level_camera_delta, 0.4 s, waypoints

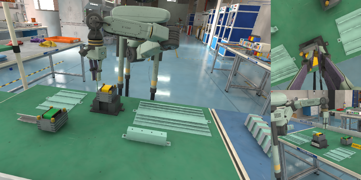R -168 275 725, 0 100 0, -82 0 57, 10. Base. Camera 466, 2 42 91, 100 -6 0

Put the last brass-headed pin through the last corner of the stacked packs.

R501505502500500497497
